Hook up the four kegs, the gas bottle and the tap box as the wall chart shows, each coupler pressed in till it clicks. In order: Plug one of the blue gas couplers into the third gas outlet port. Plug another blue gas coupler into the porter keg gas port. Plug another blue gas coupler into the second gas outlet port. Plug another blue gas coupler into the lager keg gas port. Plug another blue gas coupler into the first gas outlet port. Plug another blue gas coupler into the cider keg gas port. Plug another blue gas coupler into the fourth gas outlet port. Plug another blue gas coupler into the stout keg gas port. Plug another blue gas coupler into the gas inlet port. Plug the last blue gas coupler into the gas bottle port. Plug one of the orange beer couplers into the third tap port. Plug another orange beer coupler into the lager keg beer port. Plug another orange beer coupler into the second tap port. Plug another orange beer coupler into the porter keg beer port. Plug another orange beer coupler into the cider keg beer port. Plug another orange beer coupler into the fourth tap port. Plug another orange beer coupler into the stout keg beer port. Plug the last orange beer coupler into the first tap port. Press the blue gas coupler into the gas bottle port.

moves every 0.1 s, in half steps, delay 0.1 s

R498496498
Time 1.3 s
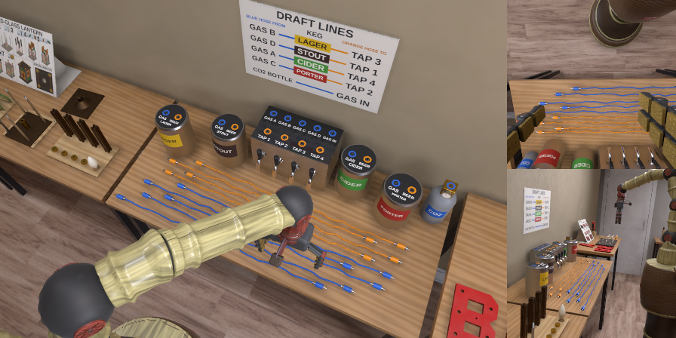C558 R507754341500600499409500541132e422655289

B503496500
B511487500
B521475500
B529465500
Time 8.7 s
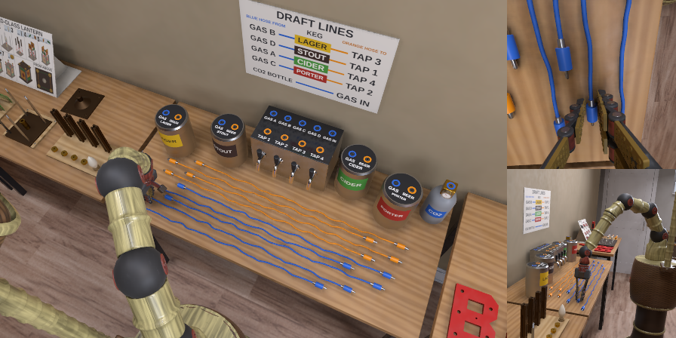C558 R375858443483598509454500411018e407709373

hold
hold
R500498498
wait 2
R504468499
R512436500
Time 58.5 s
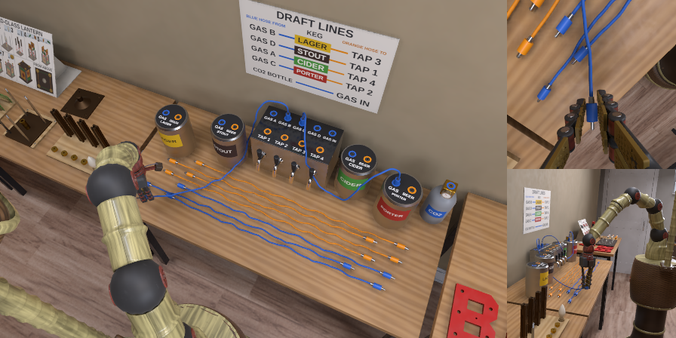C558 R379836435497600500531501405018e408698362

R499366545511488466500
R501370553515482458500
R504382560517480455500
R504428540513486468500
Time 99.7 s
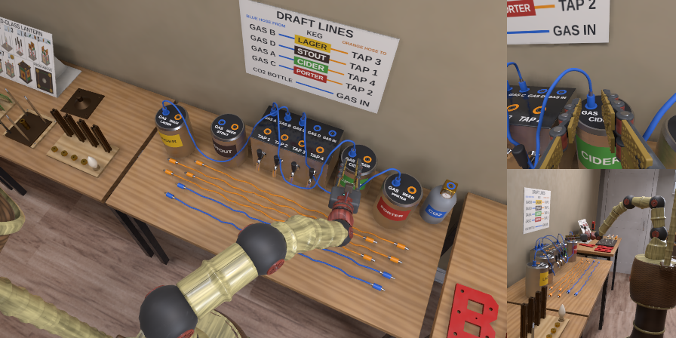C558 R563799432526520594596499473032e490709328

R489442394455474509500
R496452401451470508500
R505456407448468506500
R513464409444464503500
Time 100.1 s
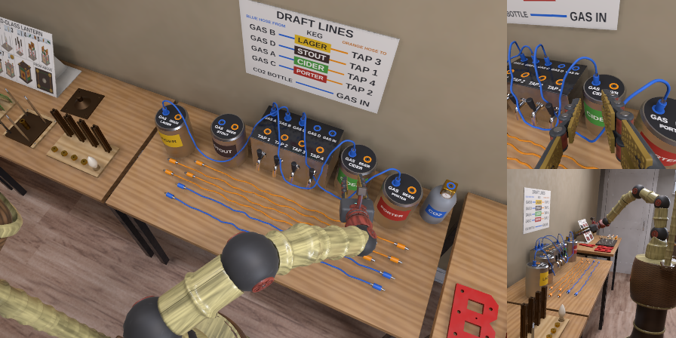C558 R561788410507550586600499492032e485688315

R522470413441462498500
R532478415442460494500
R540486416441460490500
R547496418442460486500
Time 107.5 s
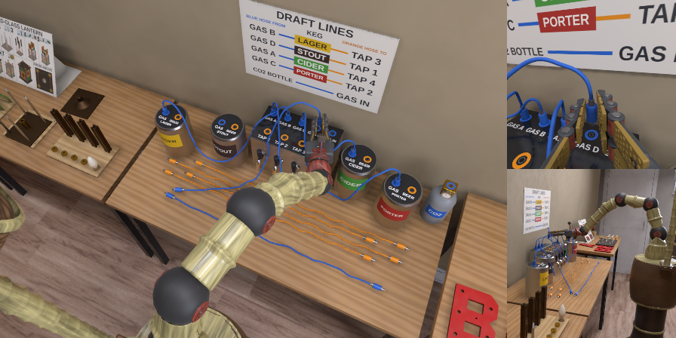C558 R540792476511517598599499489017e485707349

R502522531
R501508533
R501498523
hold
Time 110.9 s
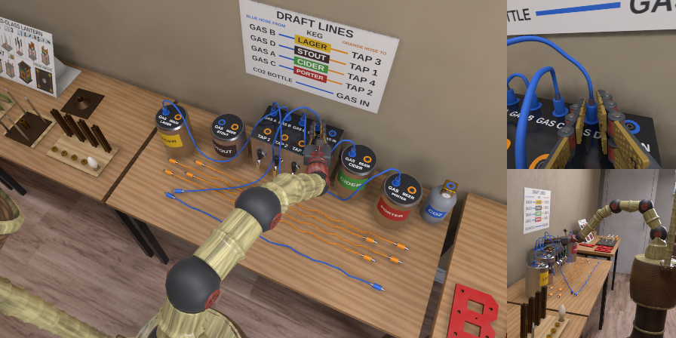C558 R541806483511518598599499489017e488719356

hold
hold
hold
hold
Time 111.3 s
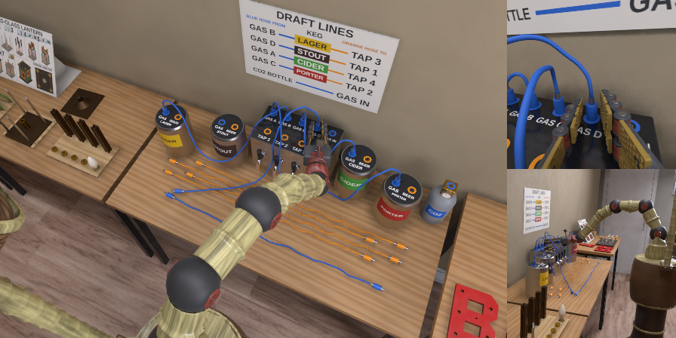C558 R541807483511518598599499489028e488719356

hold
hold
hold
R498494498
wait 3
R494490470500500500504
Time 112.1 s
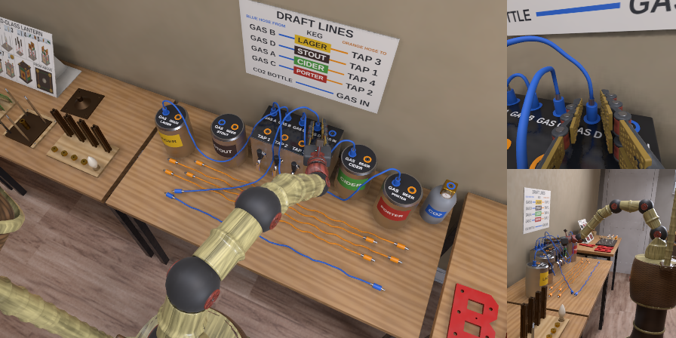C558 R540806483511518598599499489028e488719356

R490480437498498500500
R484462407494494499500
R478450396488486500500
R467448401480466500500
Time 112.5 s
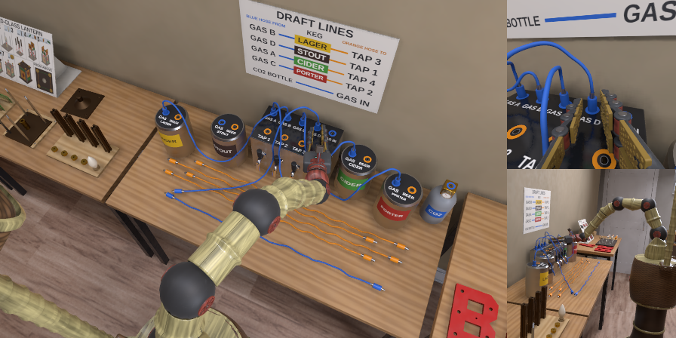C558 R539803472509520598600498491028e487711349

R461450412474448499500
R456456426468436496500
R447460432467428491500
R437464438466422487500
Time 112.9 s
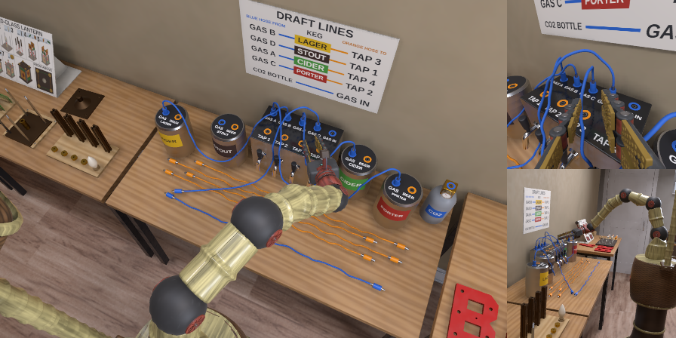C558 R531793453480536591597498522032e489696338

R430466445467420483500
R422470453470418478500
R416474460473416474500
R413478466477416471500
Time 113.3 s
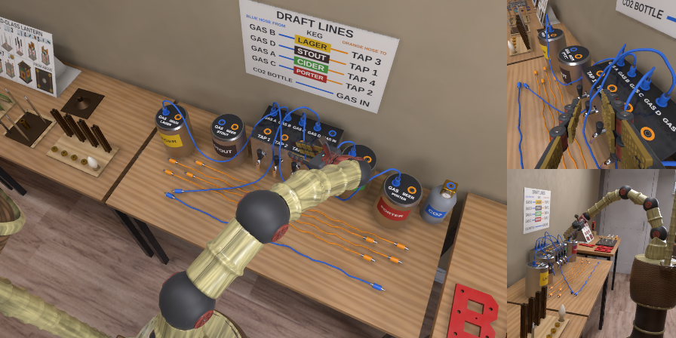C558 R517787442443558558571498571032e491691340

R410482473484416470500
R402486478488416469500
R400488482493418466500
R397490487499418467500
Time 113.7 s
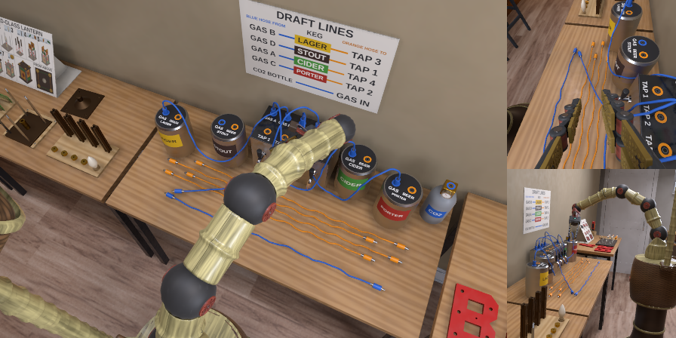C558 R499784436437576513519499598032e483690350

R396494489504416468500
R395498493508416469500
R395500497512416472500
R394502499515418475500
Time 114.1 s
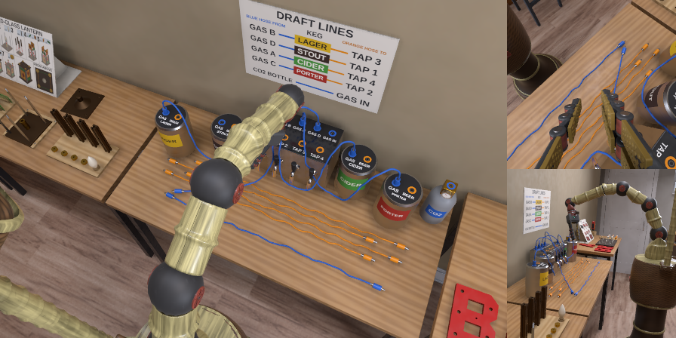C558 R478783434459589483460499592032e465685355

R396506501519418477500
R397508504522418482500
R397512504525418487500
R399514506526418491500
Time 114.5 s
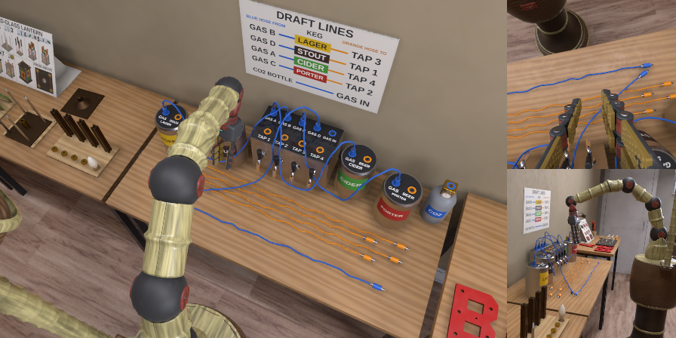C558 R455785435487597479415500552032e447680352

R398518508526418495500
R398522508525418499500
R400526508526418503500
R404530509523418507500
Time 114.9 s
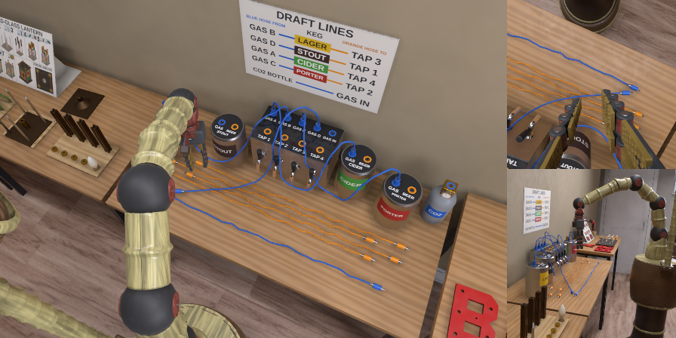C558 R434790437501600494400500493032e434676346

R409536508520416510500
R413546507518416512500
R421554508514416513500
R427566508508416510500
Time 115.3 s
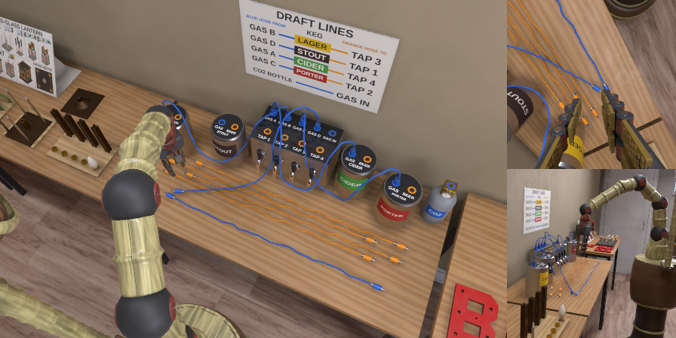C558 R414798439494600507423500437032e428676344

R435578509505414507500
R445596511501418504500
R460614514502430502500
R478622520502452502500
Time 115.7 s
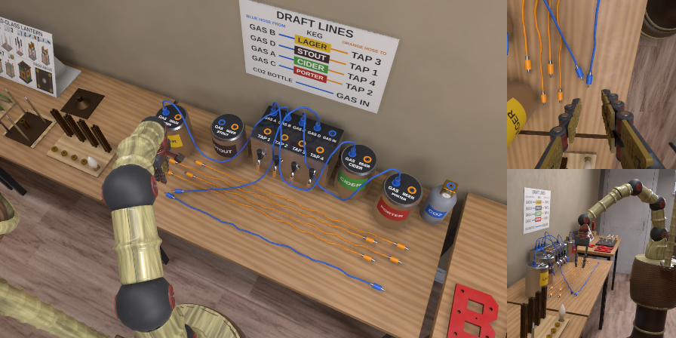C558 R399815441486599504474500403032e423686354

R497618524502478502500
R511602527502494502500
R515578526
R514548519
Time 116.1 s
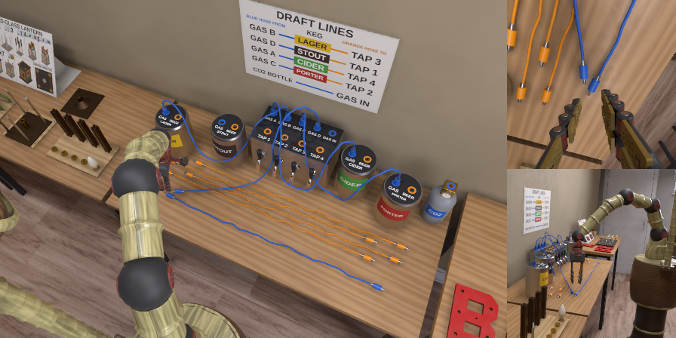C558 R397840447485599500497499400032e421703368

hold
R504500501
hold
hold
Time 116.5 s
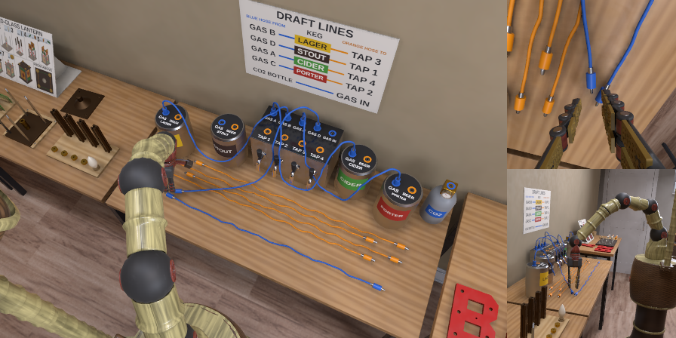C558 R398846450484599501497500400032e421708371

hold
hold
R504496499
R505496497
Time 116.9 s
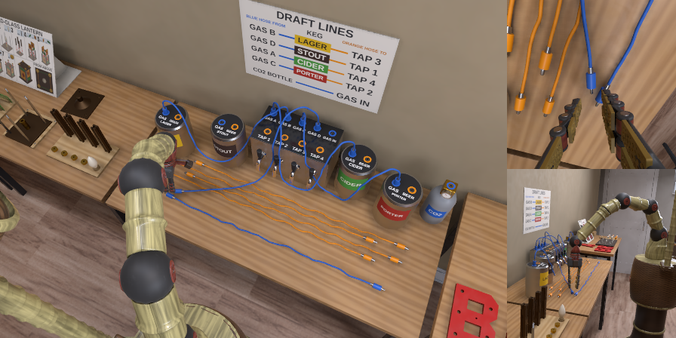C558 R398847450484599501496500400032e421708371

hold
hold
hold
R517510497
R531526496500502500500
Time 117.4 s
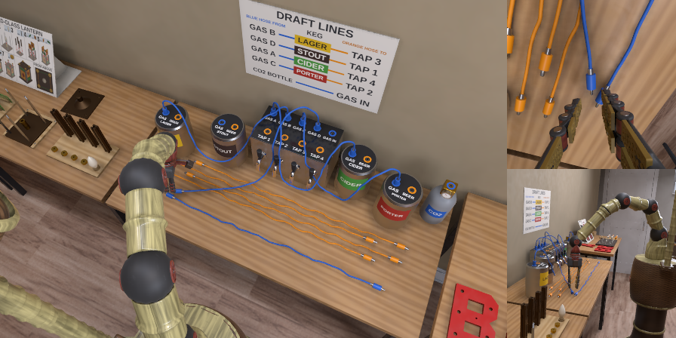C558 R399847450484599501496500400032e422708371

R538536495
R531534496
R526528495
R518522493
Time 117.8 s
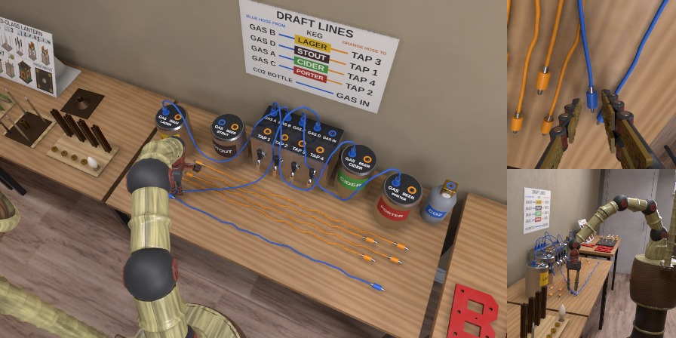C558 R406854450484599501495500400032e425713374

R509512496
R504506499
hold
hold
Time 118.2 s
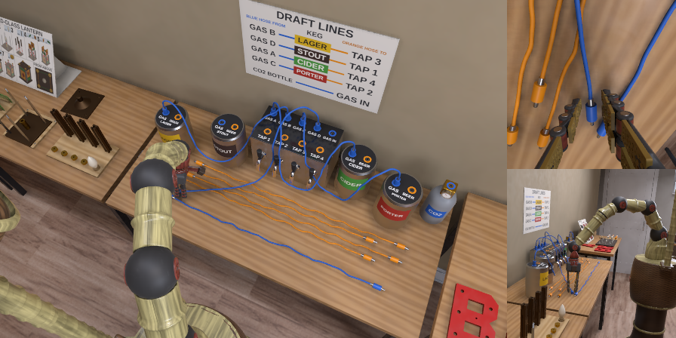C558 R407858449484599501495500400032e426714375

hold
R503498496500500500468
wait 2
R500498498
hold
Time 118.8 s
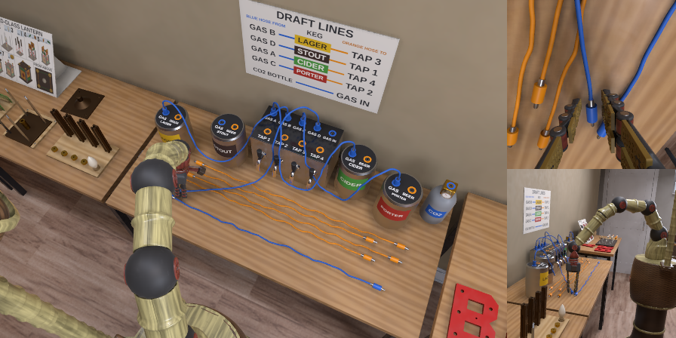C558 R408858449484599500495500400032e426714375

R500496498502500500500
R500496498
hold
hold
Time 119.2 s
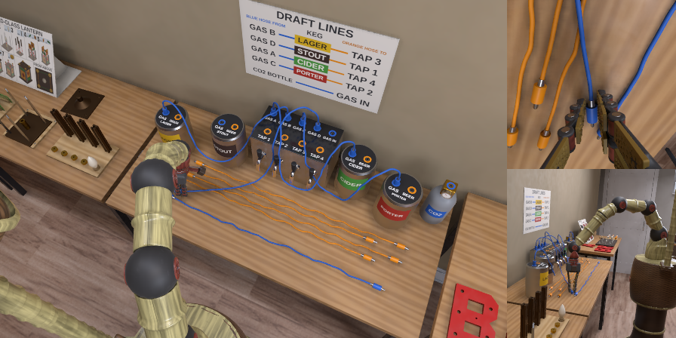C558 R408858449484599501495500400017e426714375

hold
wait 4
R499494496
hold
hold
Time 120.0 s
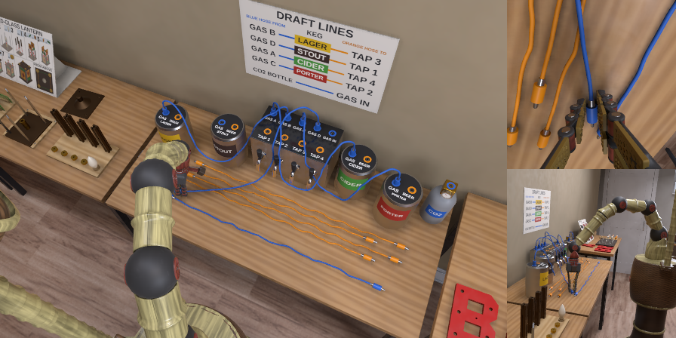C558 R407858449484599501495500400017e426714375

hold
hold
R501466494
R498432489
R492396480
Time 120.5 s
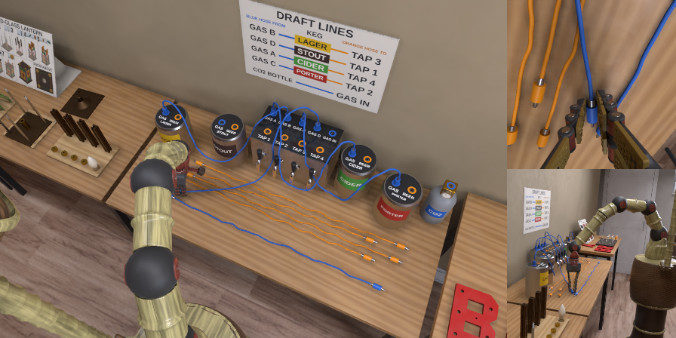C558 R407856449484599501495500400017e426713374

R487382465
R484370458500496492500
R484368456498490481500
R491366463497480467500
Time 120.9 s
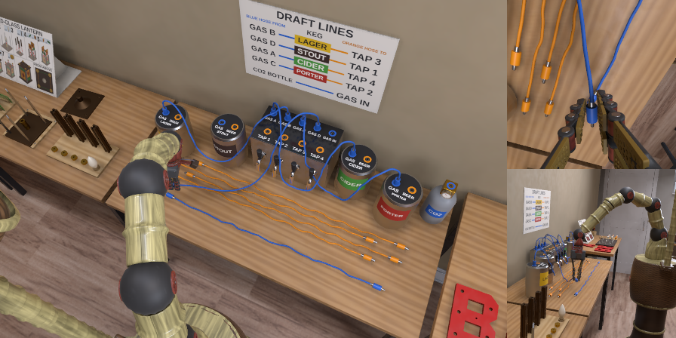C558 R405833443486599502496502400017e425695362

R499366475497472453500
R507374487503468445500
R513382497508468442500
R520392504512468443500
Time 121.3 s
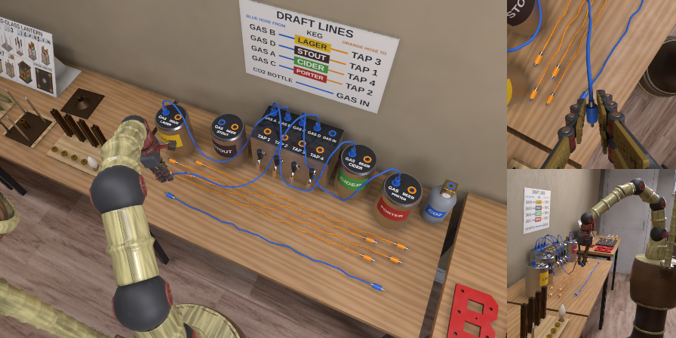C558 R404806438515599503515501401017e418682349

R522396511514468444500
R527404518517466444500
R529412526521466445500
R534420533527466448500
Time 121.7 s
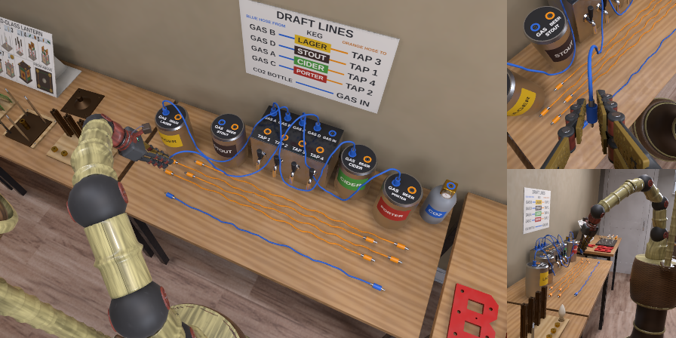C558 R409785440549585520538500408017e412677341

R539426541529466449500
R545432548532464451500
R550438557534464454500
R555446568537464457500
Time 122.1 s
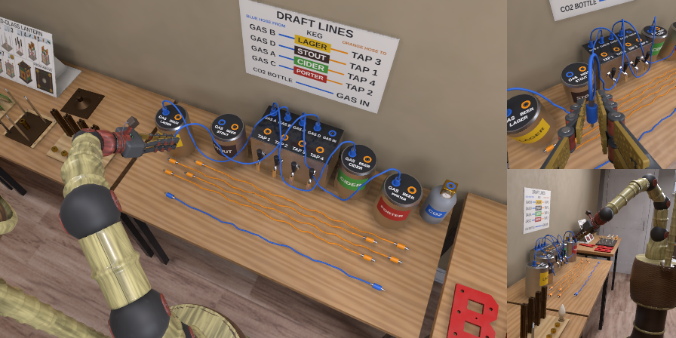C558 R418769451567553553562499422017e412676334

R561456580539462461500
R569472592535462468500
R576488599529464477500
R574522599519476488500
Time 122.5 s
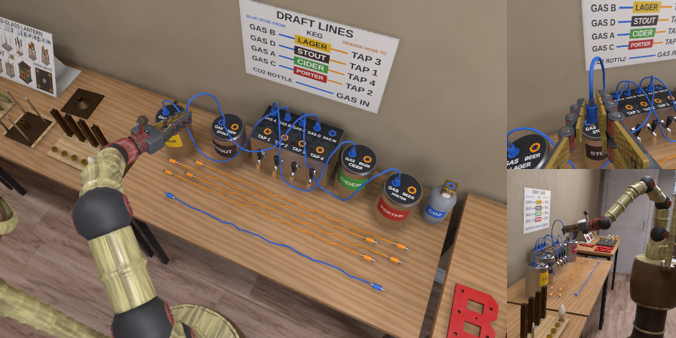C558 R431761469559521578580499440017e418682339

R566560589507488493500
R546594566
R530618541
R517618516502498500500
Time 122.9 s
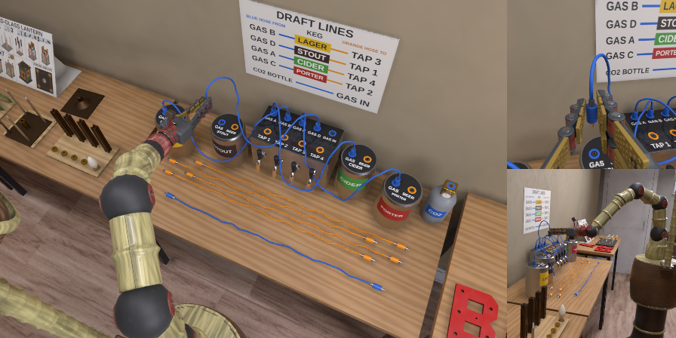C558 R442772485554514583584498446017e421692351

R509602504
R511574506
R517546518
R521522527
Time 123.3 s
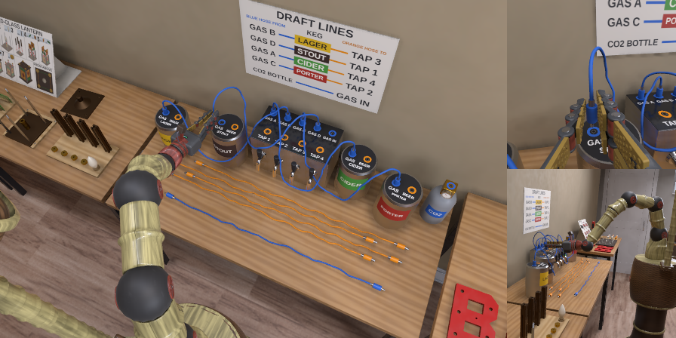C558 R445794489553513584585499447017e421706362

R521508527
R513498515
hold
R501496496
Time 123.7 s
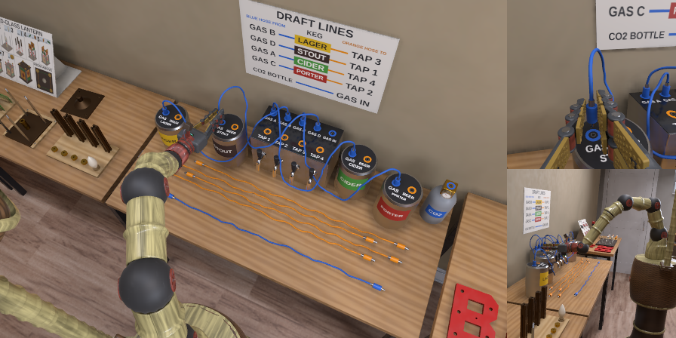C558 R449797495553514584585499447017e423710366

hold
hold
hold
hold
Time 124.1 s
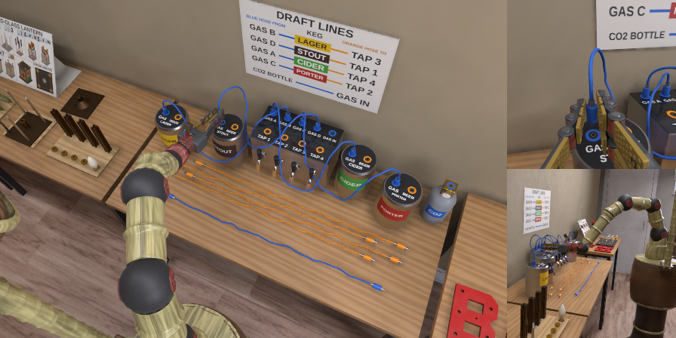C558 R449797494553514584585499447017e423710366

hold
R501496496
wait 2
R502506498
R502514498502500498500
R503516496
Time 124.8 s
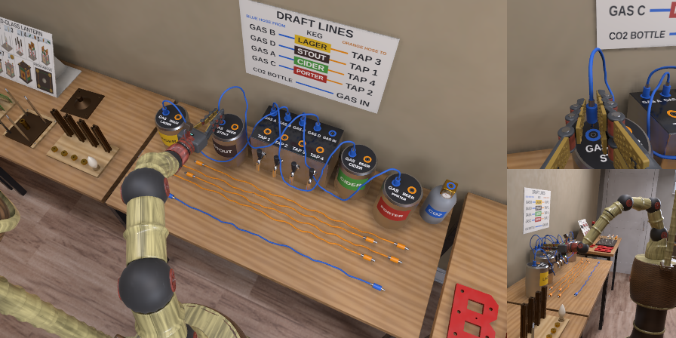C558 R449798494553514584585499447017e423711366

R503510496
R503508496
R503510496
R501514496
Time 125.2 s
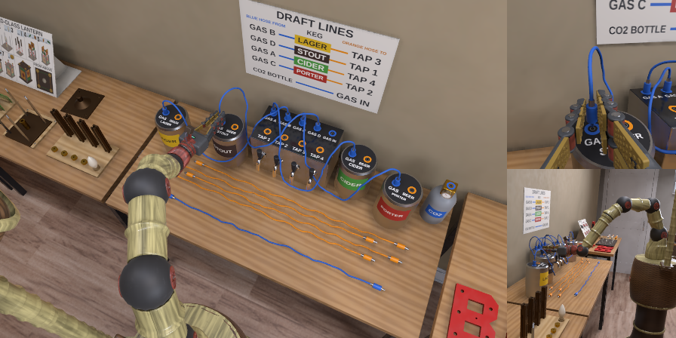C558 R449802495553513584585499447017e423714368

R501514496
R501522496498500502500
R499528494495500503500
R500532492493500503500
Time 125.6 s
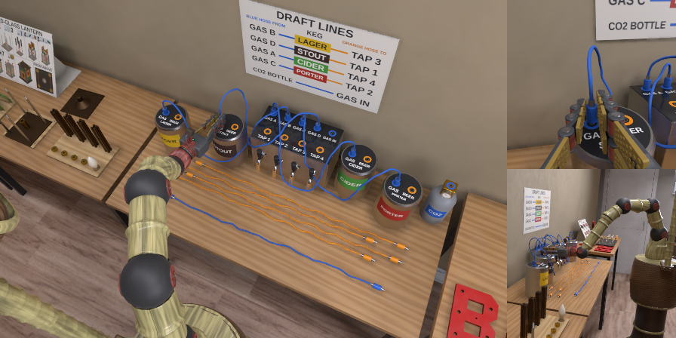C558 R449805494553512584585499447017e422716369

R500538490
R500530490
R500526490
R501514494495500503500
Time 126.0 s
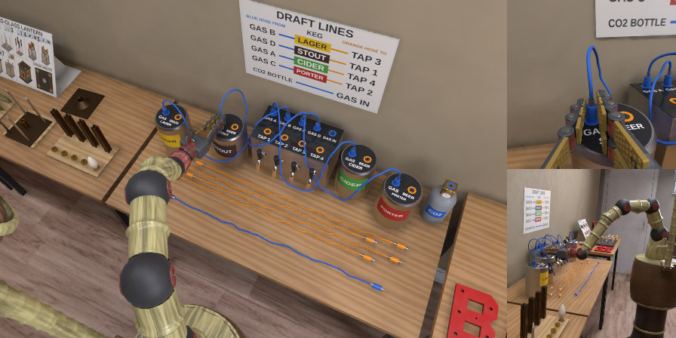C558 R449806495553512584584499446017e422718370

R501502496498500502500
R501500496
hold
R501500496
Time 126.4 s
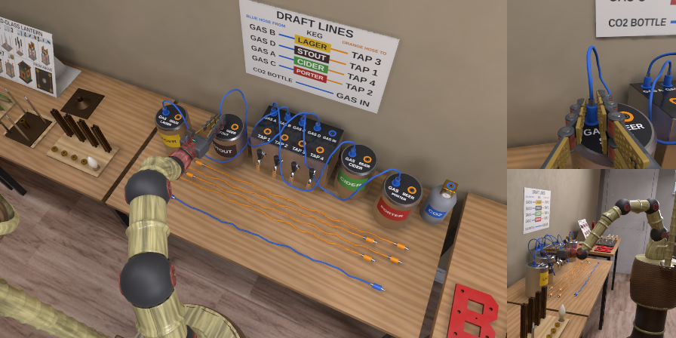C558 R449806495554512584584498446017e422717370

hold
R501500496500500502511
hold
hold
hold
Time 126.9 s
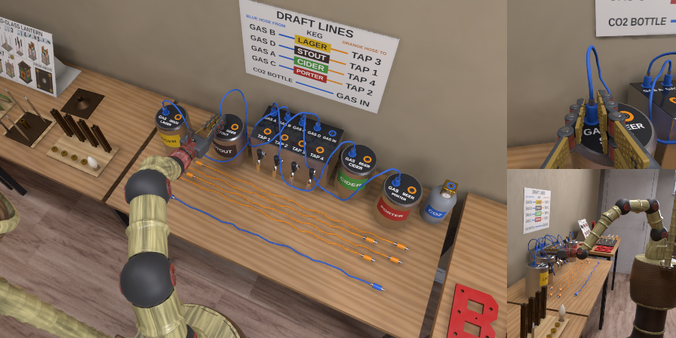C558 R449807495553513583584499446020e422717370

hold
hold
hold
hold
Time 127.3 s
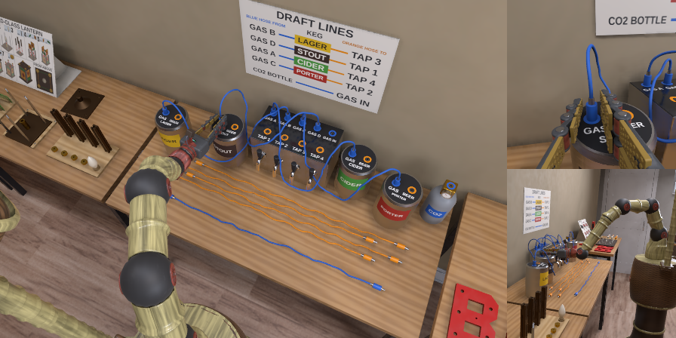C558 R449807494553513584584499446028e422717369

hold
R485488472500500500504
R468478445
R449462418495502503500
R440452406488504508500
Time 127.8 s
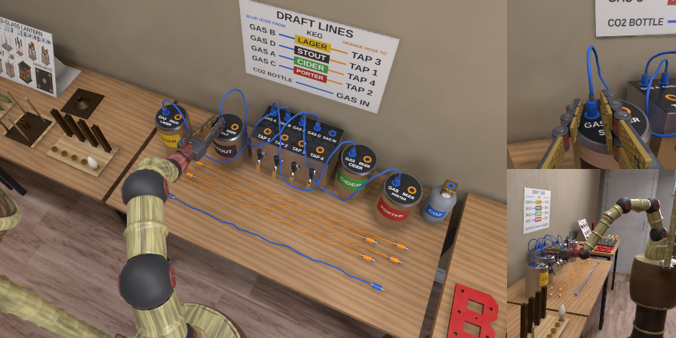C558 R446805489553513584584499446028e420713366

R434440403478514516500
R434438403469524524500
R433438411461532533500
R435446417457536538500
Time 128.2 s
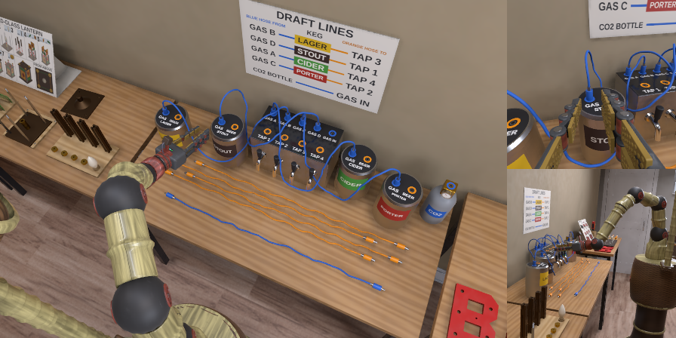C558 R433794469558530576580499439032e414694351

R439454430459538543500
R443464441460540545500
R444474452464540548500
R445482460467540550500
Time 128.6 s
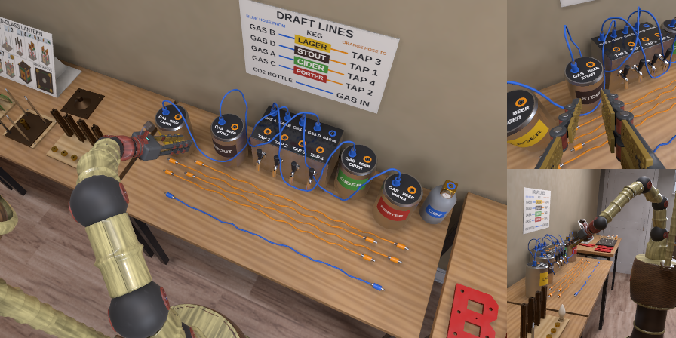C558 R420785455560565546561500421032e412679343

R448488467473542552500
R449496471477542552500
R449506477481542553500
R451514482485544554500
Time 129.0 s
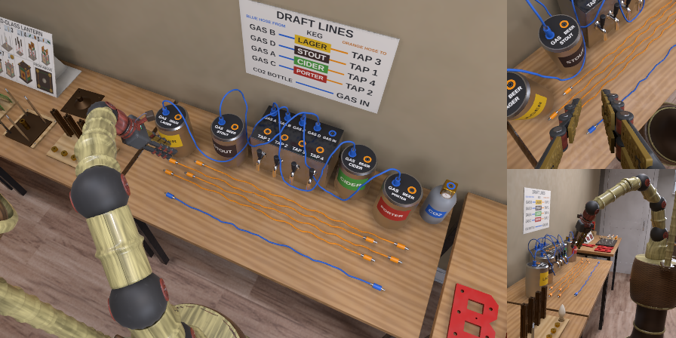C558 R409783448541590516535500406032e413676347

R454524486491546555500
R457536491495546554500
R459556492500548551500
R460576494503550546500
